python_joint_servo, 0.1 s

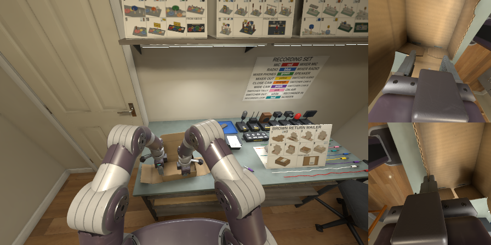R joints -22 35 21 101 1 23 -72, 408 -44 60, -1 0 -100, 100 6 -1, 3. L joints -12 30 30 89 0 30 -73, 454 102 79, 1 0 -100, -100 -9 -1, 68. Torso joints 766. Base. Head -5 40. Camera 25 -7 793, 77 -7 -64, -8 -100 0
right.servo_j([-0.390, 0.610, 0.369, 1.763, 0.017, 0.409, -1.260])
right.gripper.move(0.003)
left.servo_j([-0.216, 0.521, 0.526, 1.557, -0.003, 0.530, -1.266])
left.gripper.move(0.068)
torso.move(0.766)
base.move(0.000, 0.000, 0.000)
head.move(-0.085, 0.692)

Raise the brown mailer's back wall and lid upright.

right.servo_j([-0.390, 0.619, 0.371, 1.756, 0.014, 0.400, -1.236])
right.gripper.move(0.000)
left.servo_j([-0.212, 0.537, 0.523, 1.545, 0.004, 0.544, -1.275])
